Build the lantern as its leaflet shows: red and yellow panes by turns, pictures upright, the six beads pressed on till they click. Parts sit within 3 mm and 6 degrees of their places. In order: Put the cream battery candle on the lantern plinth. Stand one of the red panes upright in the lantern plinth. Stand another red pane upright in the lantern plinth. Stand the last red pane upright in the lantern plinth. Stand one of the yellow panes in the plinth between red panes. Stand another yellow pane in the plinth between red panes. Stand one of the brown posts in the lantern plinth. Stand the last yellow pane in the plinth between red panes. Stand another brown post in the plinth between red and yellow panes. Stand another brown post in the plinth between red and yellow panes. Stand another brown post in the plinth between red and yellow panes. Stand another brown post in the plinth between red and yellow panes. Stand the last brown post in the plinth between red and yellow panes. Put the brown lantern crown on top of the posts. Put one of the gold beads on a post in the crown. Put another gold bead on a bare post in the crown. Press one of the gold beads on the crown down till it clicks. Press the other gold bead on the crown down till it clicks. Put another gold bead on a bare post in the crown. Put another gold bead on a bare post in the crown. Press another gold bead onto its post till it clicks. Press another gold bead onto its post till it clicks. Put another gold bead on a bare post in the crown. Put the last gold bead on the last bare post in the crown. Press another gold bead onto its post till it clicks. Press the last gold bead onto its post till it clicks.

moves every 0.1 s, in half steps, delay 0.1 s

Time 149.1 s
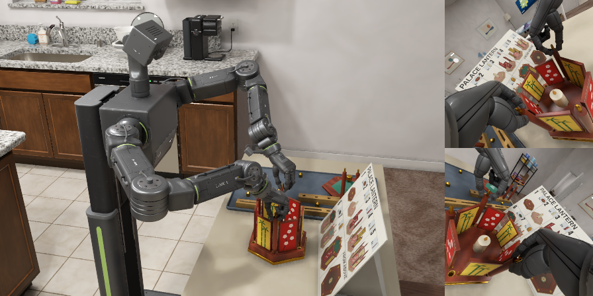C526 R539707550501600501596499529008t513528605i518550605m503547606r492534556l482533550e454658501 L550706592505600494428507569008t513472604i519450606m503453605r492466556l482467550e524636681

R499512503 L496510501
R497510503 L498510501
L498512501
L499510503
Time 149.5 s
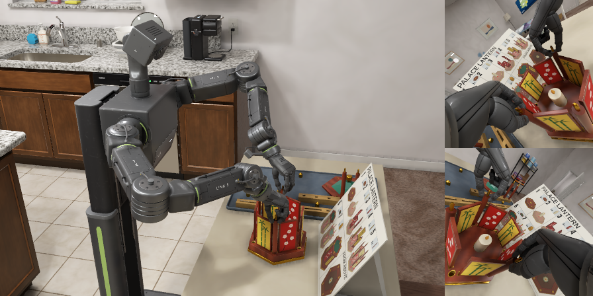C526 R539709550501600501596499529008t513528605i518550605m503547606r492534556l482533550e455659501 L550708592505600494428507569008t513472604i519450606m503453605r492466556l482467550e524638681

hold
hold
hold
hold
hold
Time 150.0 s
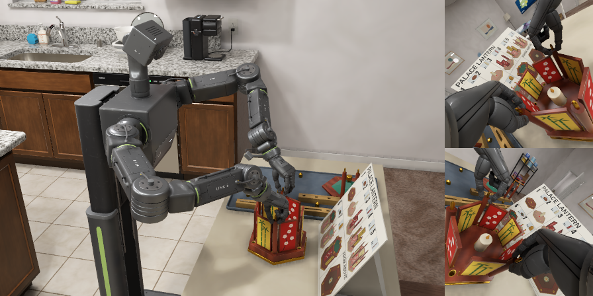C526 R539709550501600501596499529008t513528605i518550605m503547606r492534556l482533550e454659501 L550710592505600494428507569008t513472604i519450606m503453605r492466556l482467550e524639681

R499498503
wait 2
R499496503t500500499i500498499m500500499 Lt500497499i500503499m500500501
Rt499500500i500499500m500499500 L498496501t500501500i500501500m500501500
R499494503t500499500i500501500m500501500 L498494501i500499500m500499500
R499492503t500499500i500502500m500502500 L498490501t500501500i500498500m500498499
R499478503t501499500i500503500m500503500 L497476503t500502500i499497500m500497500
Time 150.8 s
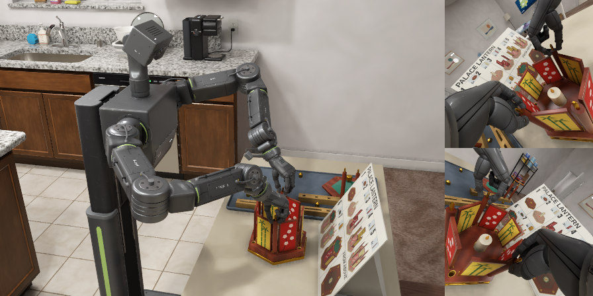C526 R539709550501600501596499529011t512526606i518550606m503548606r492534556l482533550e455659501 L550709592505600494428507569010t513474604i519449606m503453605r492466556l482467550e524638681

R498460505t500498500i499503500m500503500 L498458507t500503500i499497500m500497500
R500442517t500493499i500508500m500509500 L501442525502504499500t500508500i500491499m500489500e488458524
R506436538t500492499i501510500m501511499 L504438552503508501500m501489500
R514452572i502507500m502509499 L509454588505512502500i501494499
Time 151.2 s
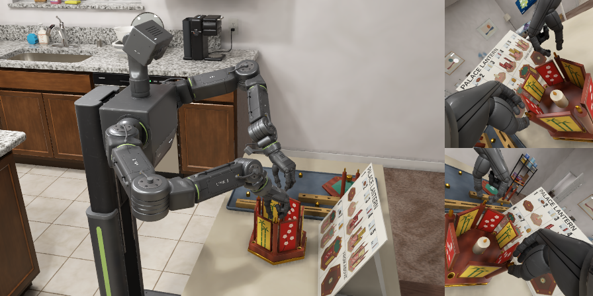C526 R540702551501600501596499529020t512522605i518556605m503554606r492534556l482533550e456656501 L550702594505600495428507569021t513478604i518443606m503446605r492466556l482467550e522632685

R521478601498498501500i502503500 L514478617506516504500i501498500m502496500
R525498619t500499500e585496551 L515496633507518506500e464494609
R525504619 L517504632507518506500e461500602
R519504597 L511504609507516506500
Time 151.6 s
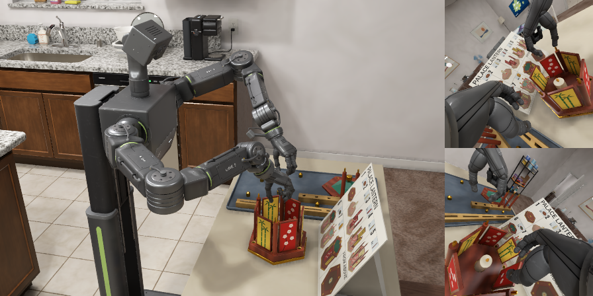C526 R543698565500600500596500529031t512517604i520561605m505561605r492534556l482533550e465655506 L552698610503600497434504575030t513482604i519439605m505440605r492466556l482467550e518630698

R513502570 L507502581506512504500
R505500537500500500500 L502500544
R501500515 L499500520
hold
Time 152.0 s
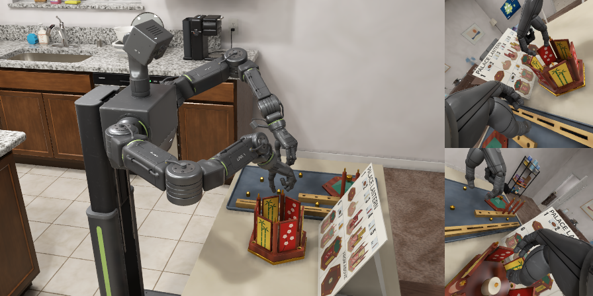C526 R546699579500600500596500529031t512517605i520561605m505561605r492534556l482533550e475655513 L554699626500600500440500580030t513482604i520439605m505439605r492466556l482467550e513631711

L498500501500500500500
hold
hold
hold
hold
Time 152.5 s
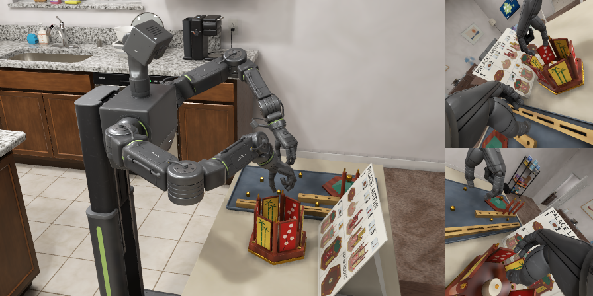C526 R546699580500600500596500529031t512517605i520561605m505561605r492534556l482533550e476655514 L554699627500600500440500580030t513482604i520439605m505439605r492466556l482467550e513631711

R497500497 L497500497
hold
hold
hold
R496498501
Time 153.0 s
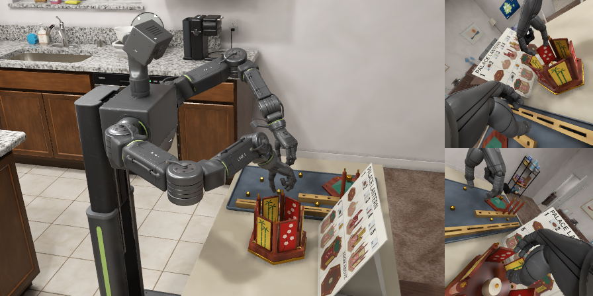C526 R546699579500600500596500529031t512517605i520561605m505561605r492534556l482533550e475655514 L554699626500600500440500580030t513482604i520439605m505439605r492466556l482467550e513631711

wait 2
B499501499
B497503496
B495507491
B492512486
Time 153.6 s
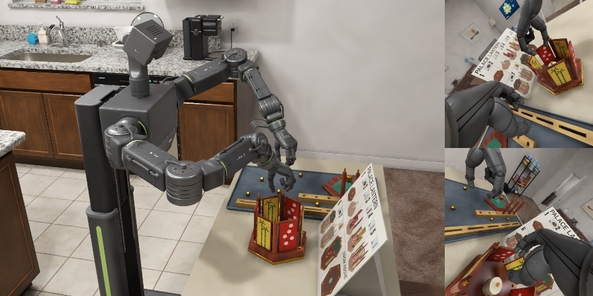C526 R545699579500600500596500529031t512517605i520561605m505561605r492534556l482533550e474655514 L554699626500600500441500581030t513482604i520439605m505439605r492466556l482467550e513631711

B488517481
B485520477
B483524472
B480528468
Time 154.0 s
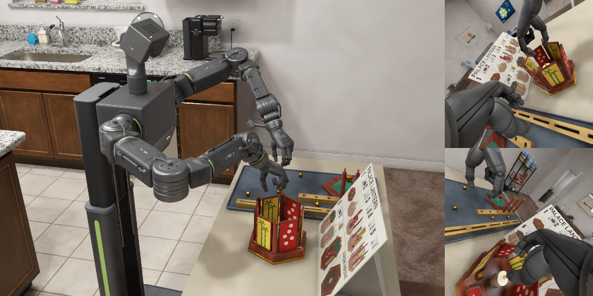C526 R537699580500600500598500522031t512517605i520561605m505561605r492534556l482533550e462655521 L549699627500600500447500585030t513482604i520439605m505439605r492466556l482467550e515631715

B477532463
B475535459
B473539455
B471543452
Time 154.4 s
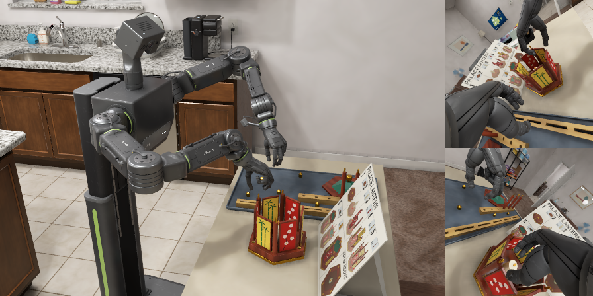C526 R526699583500600500599500512031t512517605i520561605m505561605r492534556l482533550e448655529 L543699628500600500455500590030t513482604i520439605m505439605r492466556l482467550e517631718

B469546448
B468548445
B466551442
B464554439
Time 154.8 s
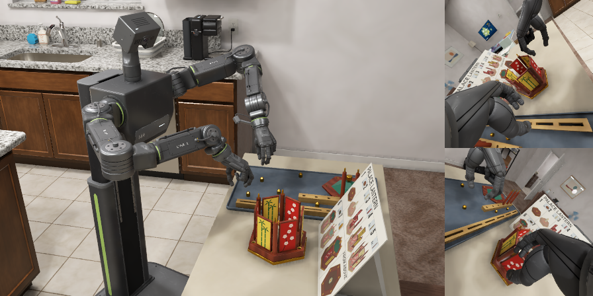C526 R509699590500600500600500494031t512517605i520561605m505561605r492534556l482533550e419655554 L533699631500600500472500596030t513482604i520439605m505439605r492466556l482467550e524631726

B462556436
B461558434
B461560432
B460562431
